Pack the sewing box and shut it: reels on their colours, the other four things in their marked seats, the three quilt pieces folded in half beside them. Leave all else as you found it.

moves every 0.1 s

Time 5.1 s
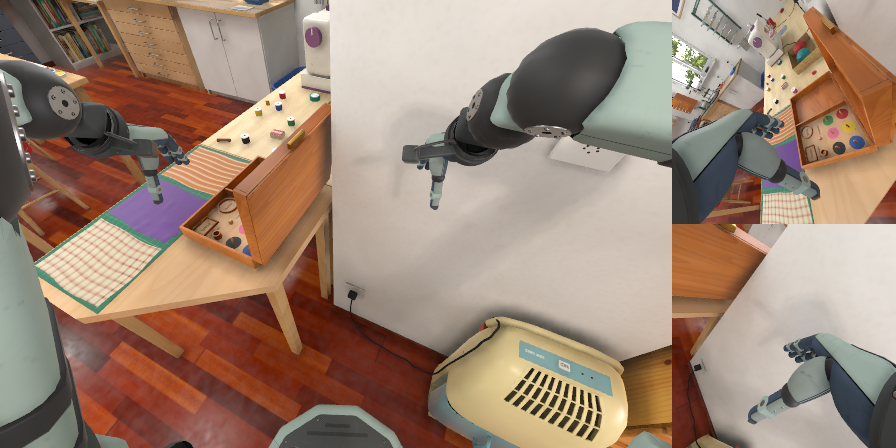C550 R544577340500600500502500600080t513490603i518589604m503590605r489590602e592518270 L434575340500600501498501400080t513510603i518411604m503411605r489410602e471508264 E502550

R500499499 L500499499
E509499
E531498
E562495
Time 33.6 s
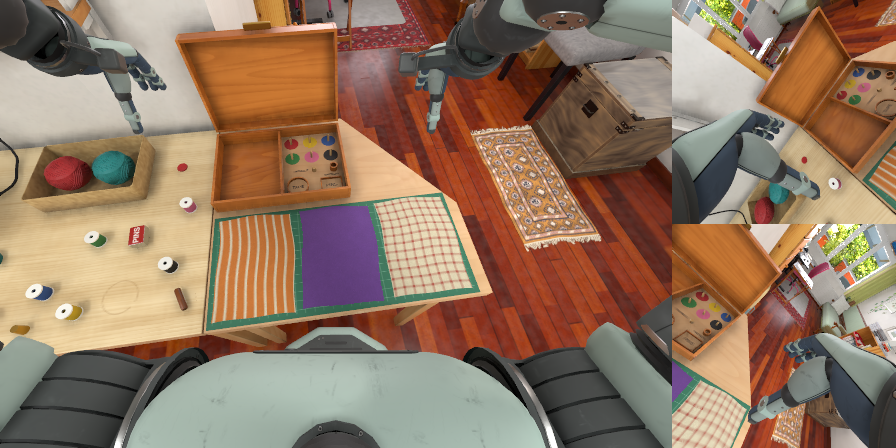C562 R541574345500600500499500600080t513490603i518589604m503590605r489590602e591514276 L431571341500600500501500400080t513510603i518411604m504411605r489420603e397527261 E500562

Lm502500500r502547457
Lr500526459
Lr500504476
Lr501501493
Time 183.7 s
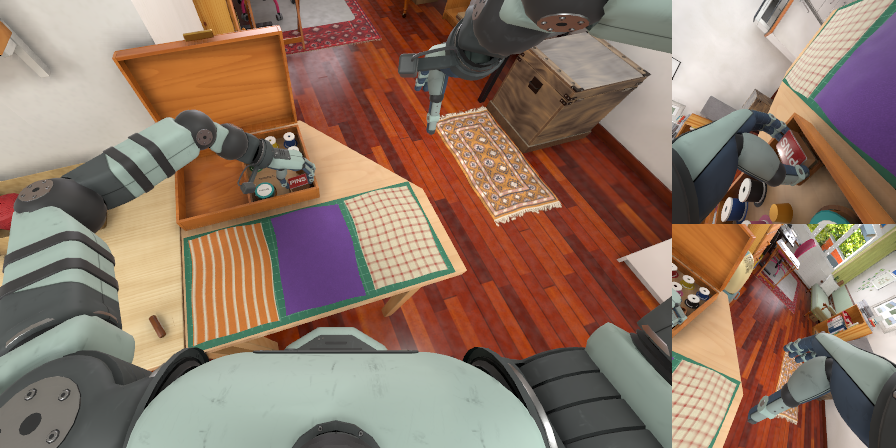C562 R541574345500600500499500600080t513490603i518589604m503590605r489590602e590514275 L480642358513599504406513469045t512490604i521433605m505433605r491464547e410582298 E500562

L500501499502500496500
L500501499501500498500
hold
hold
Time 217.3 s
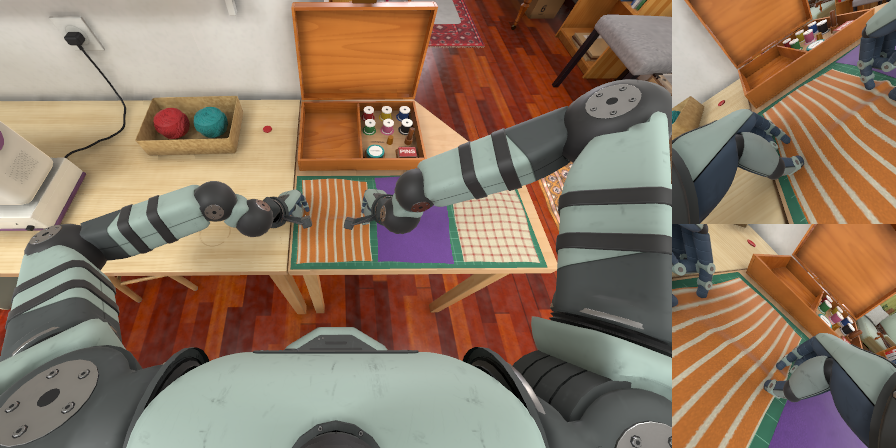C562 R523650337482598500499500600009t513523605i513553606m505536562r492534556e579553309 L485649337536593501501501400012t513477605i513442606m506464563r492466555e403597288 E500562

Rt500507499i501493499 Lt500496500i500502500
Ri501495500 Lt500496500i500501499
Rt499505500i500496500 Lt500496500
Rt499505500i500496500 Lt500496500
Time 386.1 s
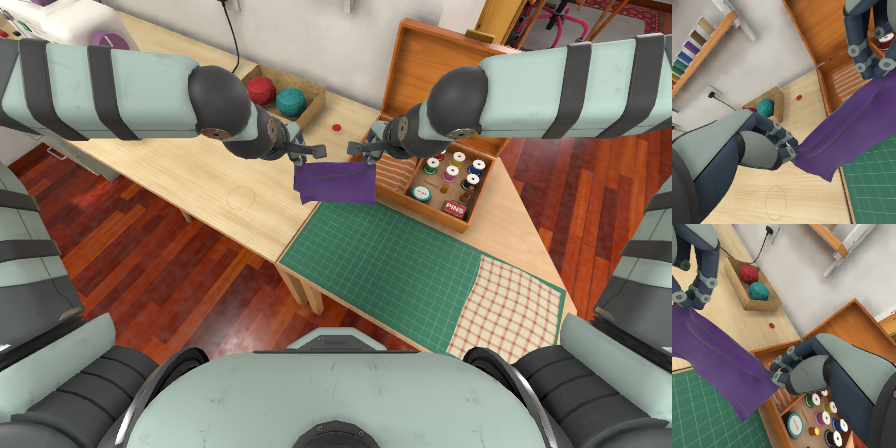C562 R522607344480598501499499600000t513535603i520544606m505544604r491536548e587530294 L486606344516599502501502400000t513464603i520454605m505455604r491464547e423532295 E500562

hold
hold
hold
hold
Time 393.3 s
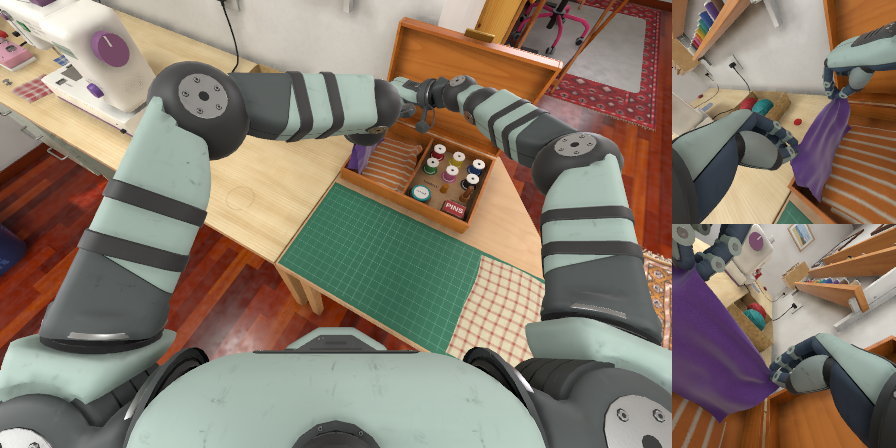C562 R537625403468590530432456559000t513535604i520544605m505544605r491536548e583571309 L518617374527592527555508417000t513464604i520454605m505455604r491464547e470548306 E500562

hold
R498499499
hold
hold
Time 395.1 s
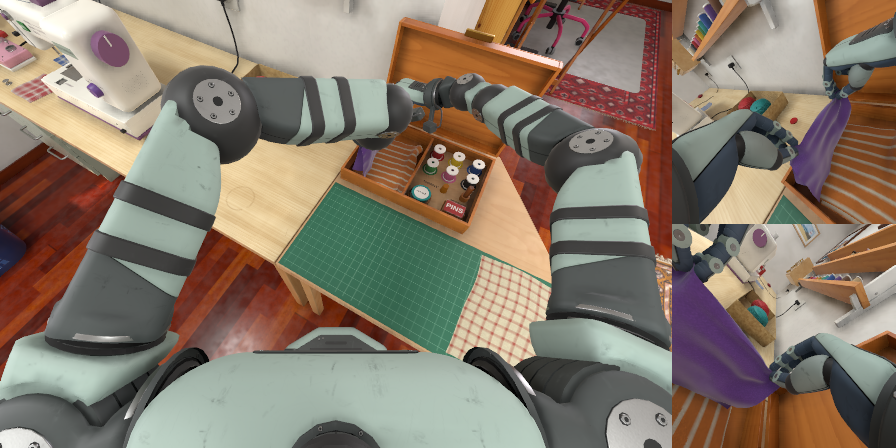C562 R542625401471592527430461560000t513535604i520544605m505544605r491536548e586569308 L523618372528592527555508417000t513464604i520454605m505455604r491464547e474548305 E500562

R509502493498500497500 L509504493
R511505492498500498500 L509508492
R512508492498500498500 L511513492
R512510492498500498500e505506498 L511516492
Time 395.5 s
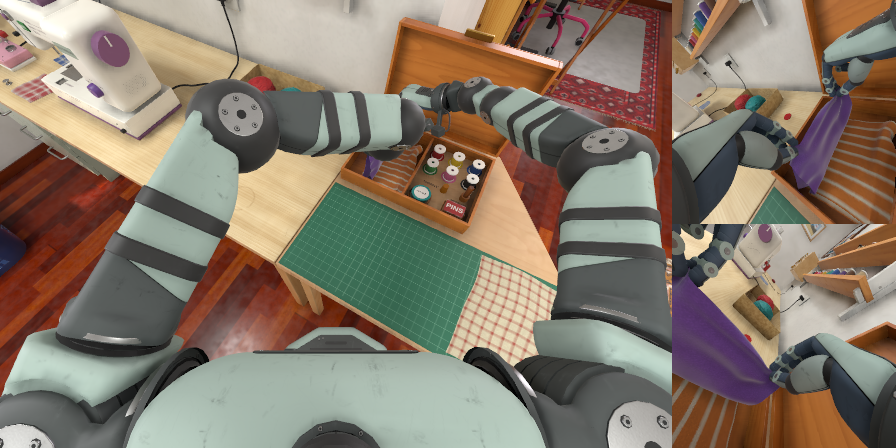C562 R547628398475594524429465561000t513535604i520544605m505544605r491536548e589567307 L527623369528592526555508417000t513464604i520455605m505455604r491464547e478551305 E500562

R511512492498500497500e506509498 L512517491
R511512492498500497500e504507498 L511516491
R510512492498500498500e502505499 L511516491
R511511492498500498500 L511516492
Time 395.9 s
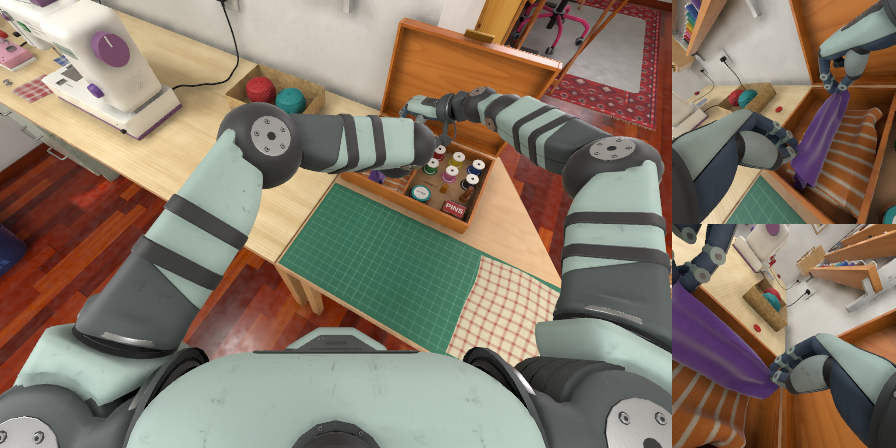C562 R552634395478595521428470562000t513535604i520544605m505544605r491536548e591570306 L533630366528592526555508417000t513464604i520455605m505455604r491464547e484557304 E500562

R510512492498500498500 L512516492e509522498
R510511493499500498500 L512516491e507531502
R509511493499500497500 L511515492e503533501
R507509494498500497500 L509513493e502530499
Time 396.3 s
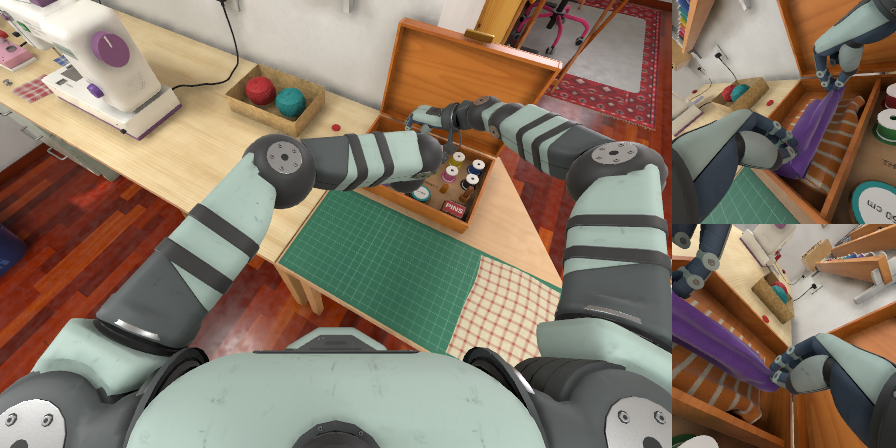C562 R557639393481596519427474563000t513535604i520544605m505544605r491536548e593571305 L538637363527593526555507417000t513464604i520455605m505455604r491464547e486568304 E500562

R506508495498500498500 L508511493e502527500
R504506495498500498500 L506509494e501523499
R503505496498500498500 L504507496e501518498
R502503497498500498500 L503505497e501513498
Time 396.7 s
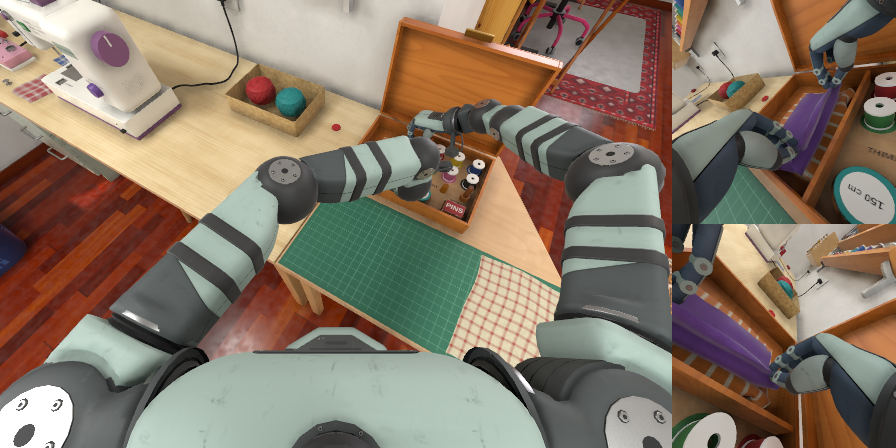C562 R559642392484597516426478563000t513535604i520544605m505544605r491536548e593571305 L541641361527593526555508417000t513464604i520455605m505455604r491464547e487577303 E500562

R501501498499500498500 L501502497
hold
hold
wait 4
R498499499
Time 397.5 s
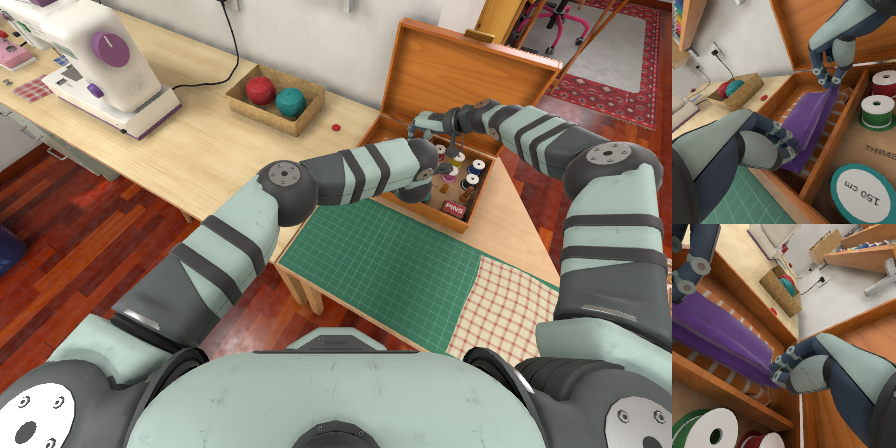C562 R559642391485598515426479564000t513535604i520544605m505544605r491536548e592571305 L541642361527593526555508417000t513464604i520455605m505455604r491464547e487579303 E500562

hold
hold
hold
R497496499501500501500 L496495500
R495492500502500502500 L493491502
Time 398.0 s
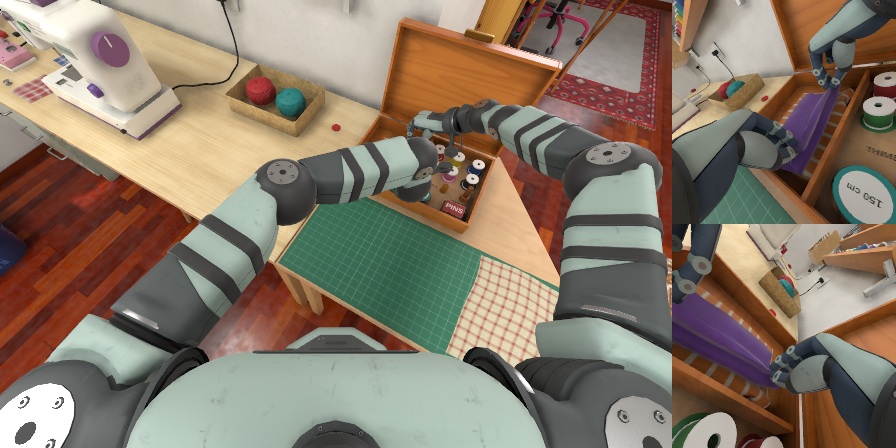C562 R559642392484597516426478563000t513535604i520544605m505544605r491536548e592571305 L540641361527593526555508417000t513464604i520455605m505455604r491464547e486578303 E500562

R493489502502500503500 L491487504
R491487503502500503500 L489485504
R488486504502500502500 L488482505
R487484505503500502500 L486480506
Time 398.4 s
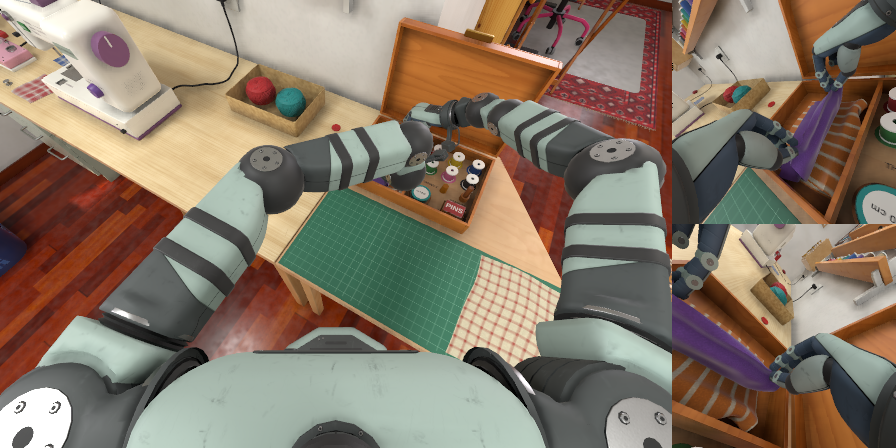C562 R555636394480596519427473563000t513535604i520544605m505544605r491536548e592570305 L536634364527593526555508417000t513464604i520455605m505455604r491464547e482574306 E500562

R484480507503500503500 L484476507
R481477508503500503500 L481471509
R479476509502500502500 L480469510
R479477509502500502500 L480470510e485475503
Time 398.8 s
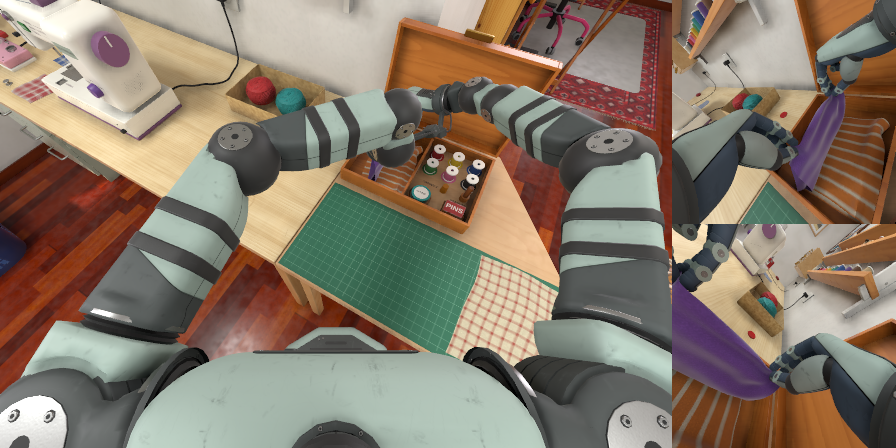C562 R547627398477595522428468561000t513535604i520544605m505544605r491536548e589567307 L529622368528592526555507417000t513464604i520455605m505455604r491464547e475567309 E500562

R481480508503500503500 L482474508e488473501
R484485506503500503500 L485478507e492477500
R486489506502500502500 L487484506e494483500
R486493506502500502500 L488488505e493485499
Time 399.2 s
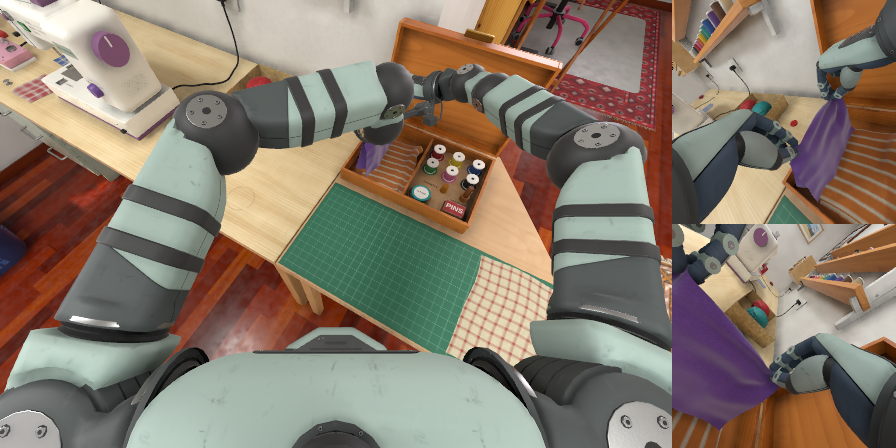C562 R540621402473593525429463560000t513535604i520544605m505544605r491536548e585567308 L523614372527592526555508417000t513464604i520454605m505455604r491464547e470557309 E500562

R486496505503500503500 L488494505e494491500
R487499504503501503500 L488498505e493496501
R489501504502501503500 L489500504e494497501
R489501503502500502500 L489501504e495497501
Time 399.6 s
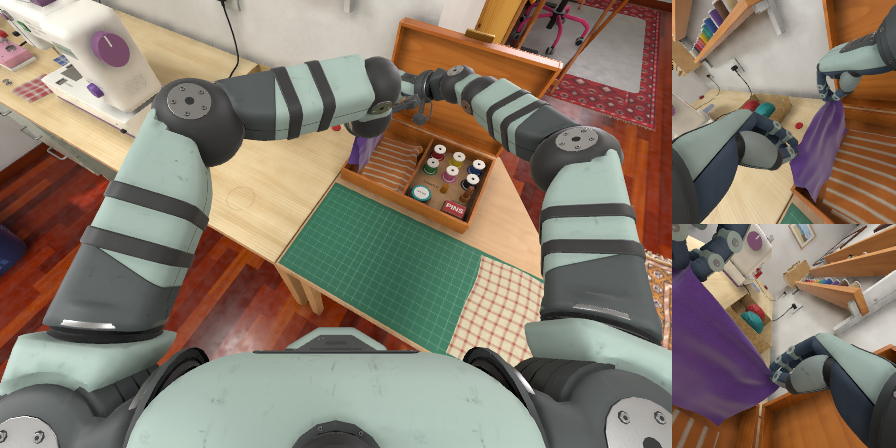C562 R535621405469591529432458559000t513535604i520544605m505544605r491536548e582569310 L518613374527592526555508417000t513464604i520454605m505455604r491464547e467553309 E500562

R489503503503500502500 L490503503e496499501
R490505502503500502500 L491503503e496499501
R495503501 L494502501
R498500499500500501500
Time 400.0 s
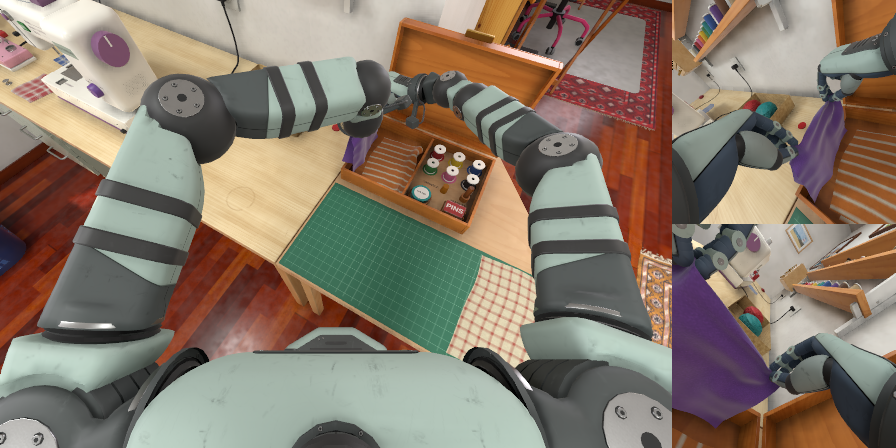C562 R532623406467589531432455558000t513535604i520544605m505544605r491536548e579573310 L516615375528592526555508417000t513464604i520454605m505455604r491464547e465552309 E500562

hold
L499499499
hold
hold
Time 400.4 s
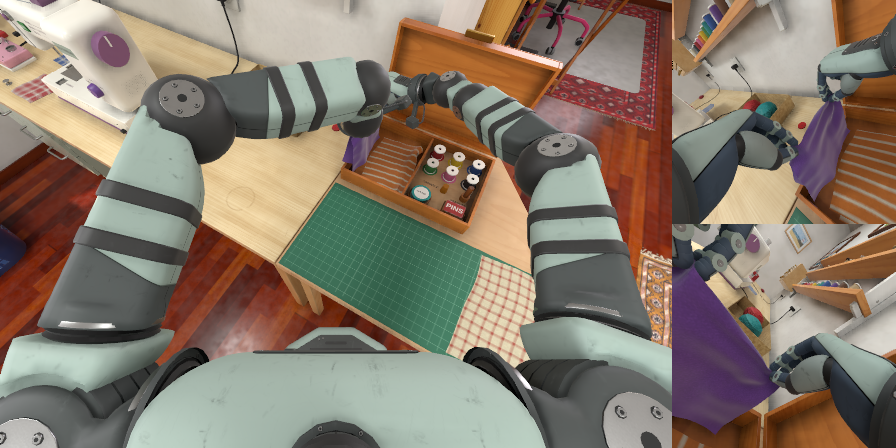C562 R532623406466589531433455558000t513535604i520544605m505544605r491536548e579573310 L516615376528592526555508417000t513464604i520454605m505455604r491464547e465553309 E500562

hold
hold
hold
hold
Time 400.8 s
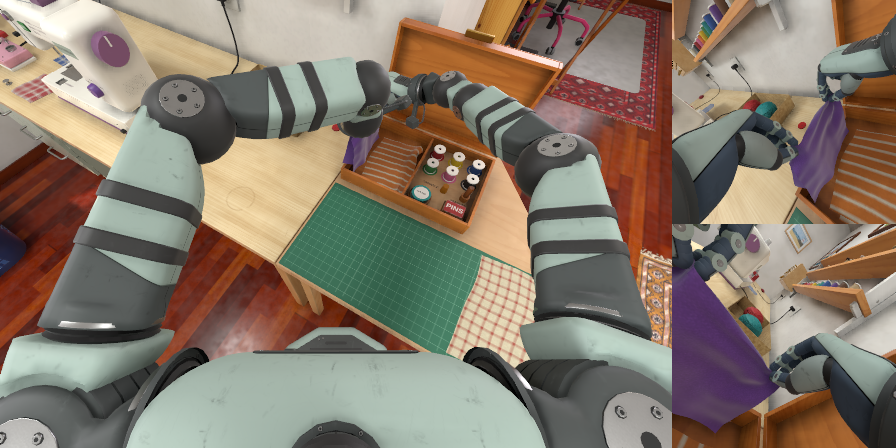C562 R532623406466589531433455558000t513535604i520544605m505544605r491536548e579573310 L516615376528592526555508417000t513464604i520454605m505455604r491464547e465553309 E500562

R499502499 L499502499
R499505499 L498505499
R498506498 L498505499
R499505498 L498504499
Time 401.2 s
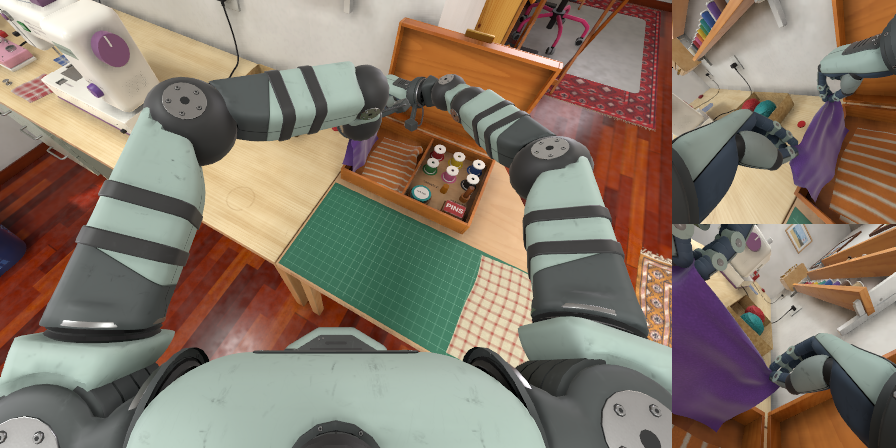C562 R532625406466589530433455558000t513535604i520544605m505544605r491536548e578575311 L515617376528592526555508417000t513464604i520454605m505455604r491464547e465554309 E500562

R501502497 L500502498
R503500496 L502501497
R506499495 L504501496
R508499493 L505501495
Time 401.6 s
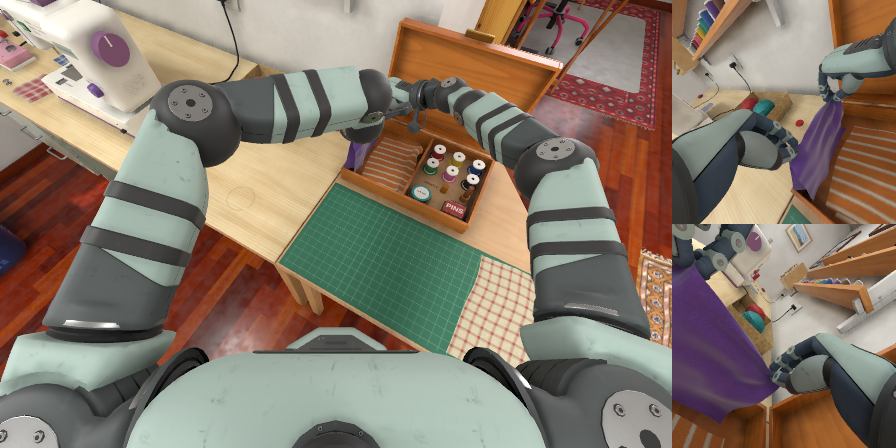C562 R534626405466589531433455558000t513535604i520544605m505544605r491536548e580575310 L517618375528592526555508417000t513464604i520454605m505455604r491464547e466554309 E500562

R511499492 L506500494
R512499492 L507499493
R507499494 L505499495
hold
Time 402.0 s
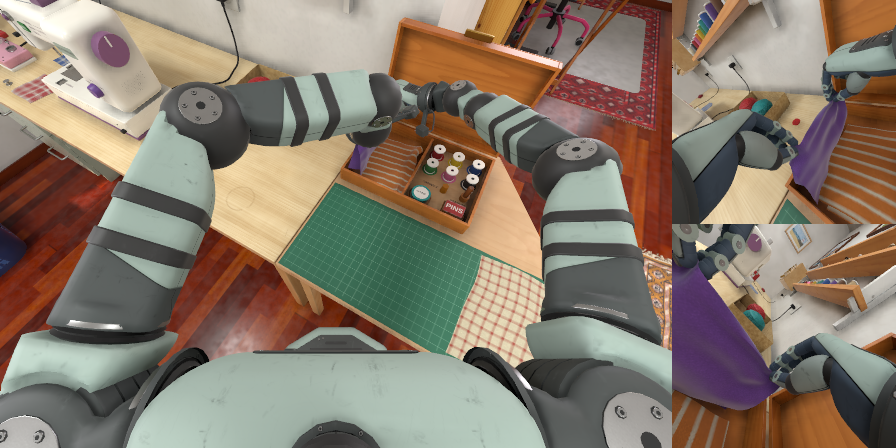C562 R538626403466589531433455558000t513535604i520544605m505544605r491536548e584573309 L520618373527592527555508417000t513464604i520454605m505455604r491464547e468554309 E500562

hold
hold
hold
hold
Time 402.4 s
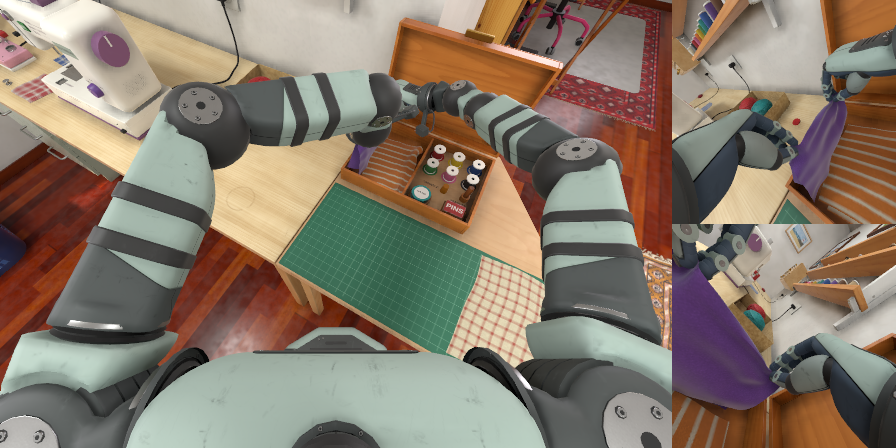C562 R538626403466589531433455558000t513535604i520544605m505544605r491536548e584573309 L520618373528592526555508417000t513464604i520454605m505455604r491464547e469554309 E500562

hold
hold
hold
hold
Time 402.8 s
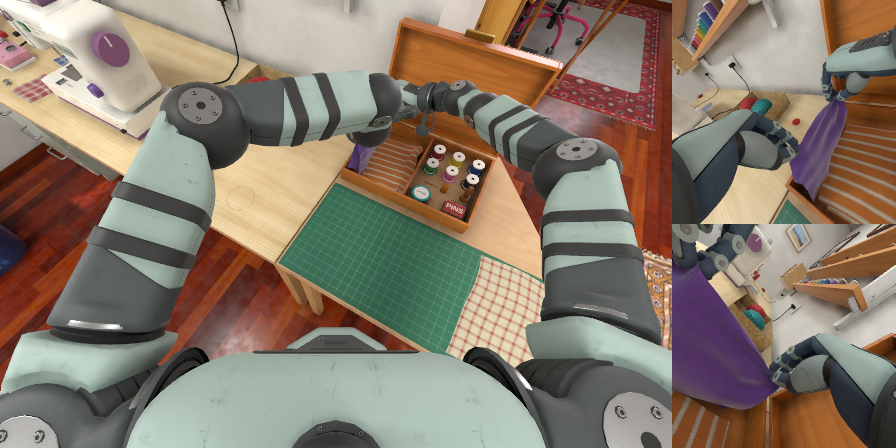C562 R538626403466589531433455558000t513535604i520544605m505544605r491536548e584573309 L520618373528592526555508417000t513464604i520454605m505455604r491464547e469554309 E500562

R505501495499500498500 L504504495
R510504493498500497500 L509509492
R513506492498500497500 L512512491
R512508491497500497500 L512513491
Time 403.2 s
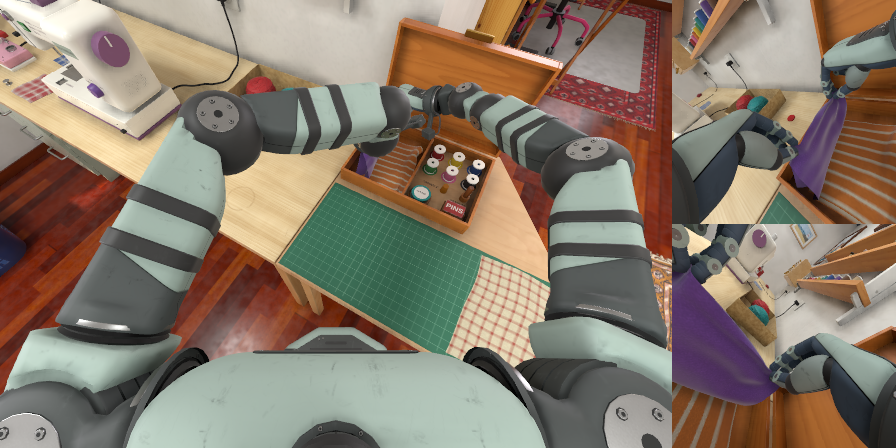C562 R542629401470591528431459559000t513535604i520544605m505544605r491536548e587572308 L524622371527592526555508417000t513464604i520454605m505455604r491464547e472557308 E500562

R513509491497500496500 L512515490
R513509491497499496500 L513515490
R512510492497499496500 L513515491
R513511492498500496500 L513517491
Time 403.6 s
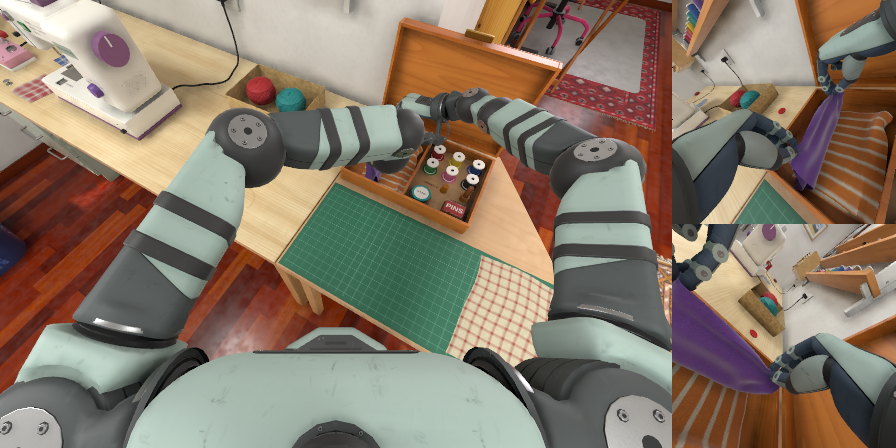C562 R548633398475594524428466561000t513535604i520544605m505544605r491536548e589571307 L530629368527592526555508417000t513464604i520454605m505455604r491464547e478561307 E500562

R512512491498500497500 L512517491
R512511491497500497500 L512517490
R511511492497500496500 L512515491
R510510493497500496500 L511514492
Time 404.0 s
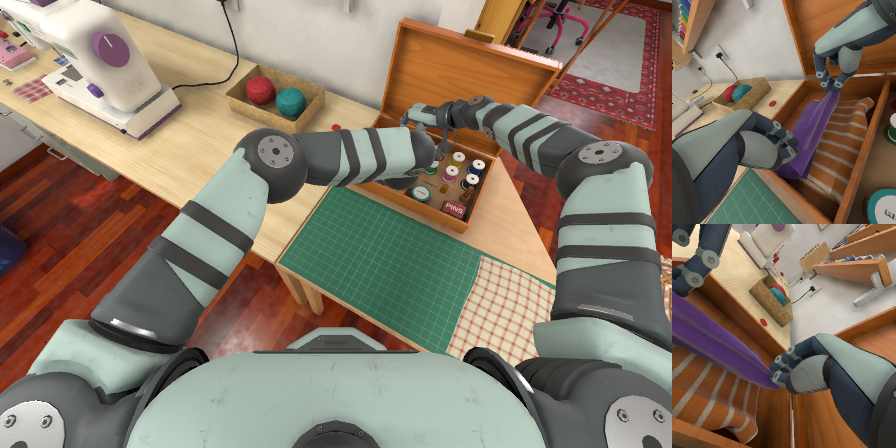C562 R554639394480596520427472562000t513535604i520544605m505544605r491536548e591572306 L535637364527593526555508417000t513464604i520454605m505455604r491464547e484566305 E500562

R508508493497500497500 L509512493e509516495
R507506494497500497500 L508511494e505521498
R506505495497500496500 L507509494e504519498
R504504496498500496500 L505507495e502517499
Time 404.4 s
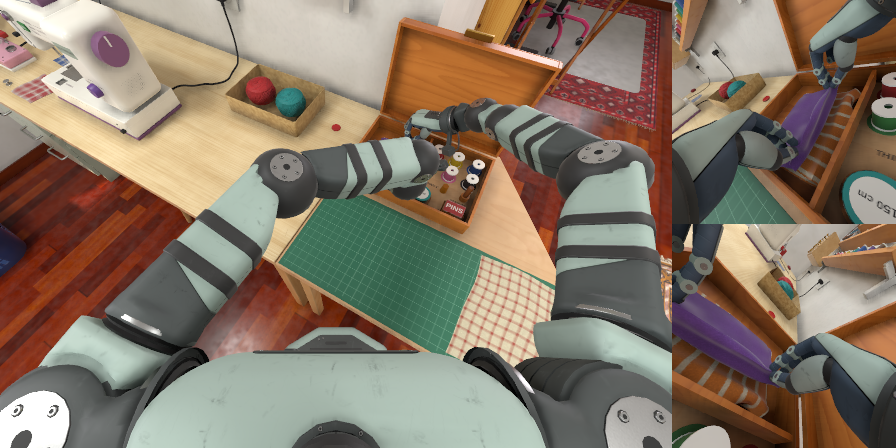C562 R557642393485598516426478563000t513535604i520544605m505544605r491536548e591571306 L539641362527593526555508417000t513464604i520454605m505455604r491464547e487573304 E500562

hold
R500500498 L499500498
R499499498
hold
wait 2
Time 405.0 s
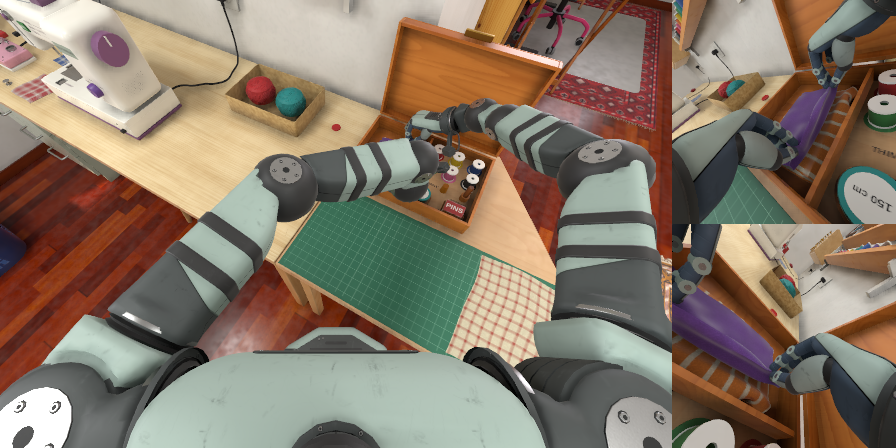C562 R558642392486598515425479563000t513535604i520544605m505544605r491536548e591571306 L540642362527593526555508417000t513464604i520454605m505455604r491464547e487576303 E500562

Le498507500
Le494515501
L499499499e492519502
Le492521500
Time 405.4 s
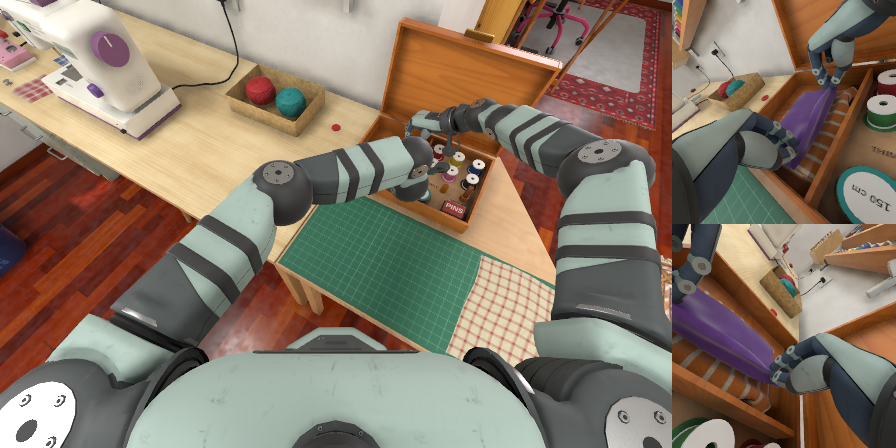C562 R558642392486598515425479563000t513535604i520544605m505544605r491536548e591571306 L540642362527593526555508417000t513464604i520454605m505455604r491464547e484581304 E500562

Le491522500
Le490524499
Le490524498
L499499499500499499500t500495498m500502499e491523497
